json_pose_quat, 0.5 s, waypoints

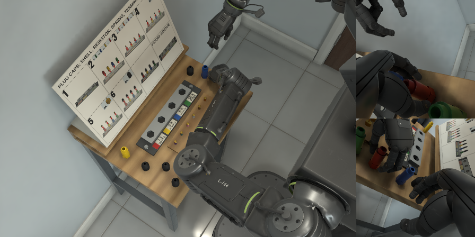R 511 -290 84, 0 0 -100, 25 97 0, 34, tips 13 16 104, 20 63 105, 5 63 105, -8 34 55, -18 33 50. L 436 -188 31, 0 -1 -100, -80 60 0, 34, tips 13 -16 105, 20 -63 105, 5 -63 105, -8 -34 56, -18 -33 50. Base. Camera 187 399 1189, 24 -32 -92, -83 -56 -2
{"right": {"position": [0.511, -0.290, 0.084], "rotation": [0.001, -0.125, -0.992, 0.001], "gripper": 0.034, "thumb": [0.013, 0.016, 0.104], "index": [0.020, 0.063, 0.105], "middle": [0.005, 0.063, 0.105], "ring": [-0.008, 0.034, 0.055], "little": [-0.018, 0.033, 0.050]}, "left": {"position": [0.436, -0.188, 0.031], "rotation": [0.003, 0.445, -0.895, 0.003], "gripper": 0.034, "thumb": [0.013, -0.016, 0.105], "index": [0.020, -0.063, 0.105], "middle": [0.005, -0.063, 0.105], "ring": [-0.008, -0.034, 0.056], "little": [-0.018, -0.033, 0.050]}, "base": [0.000, 0.000, 0.000]}

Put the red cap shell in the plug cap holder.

{"right": {"position": [0.511, -0.290, 0.083], "rotation": [0.001, -0.130, -0.992, 0.000], "gripper": 0.035, "thumb": [0.013, 0.016, 0.105], "index": [0.020, 0.063, 0.106], "ring": [-0.009, 0.034, 0.055], "little": [-0.018, 0.032, 0.051]}, "left": {"rotation": [0.003, 0.445, -0.895, -0.002], "gripper": 0.017, "thumb": [0.013, -0.025, 0.105], "index": [0.020, -0.054, 0.105], "middle": [0.005, -0.054, 0.105], "little": [-0.017, -0.033, 0.049]}, "base": [0.000, 0.000, -0.001]}
